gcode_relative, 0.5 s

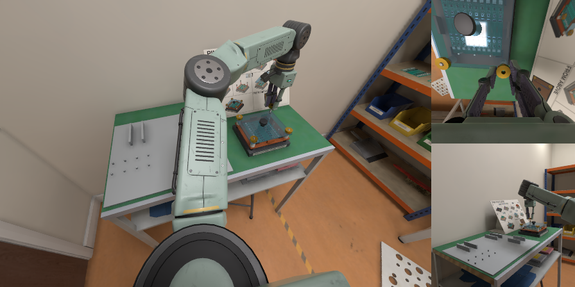R 750 -361 114, 0 0 -100, 98 17 0, 25. Base. Camera 233 -15 503, 66 -13 -74, -19 -98 0

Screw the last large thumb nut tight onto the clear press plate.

G91 G1 X-0.8 Y0.2 Z-16.6 A0.0 B0.0 C0.0 S0.3
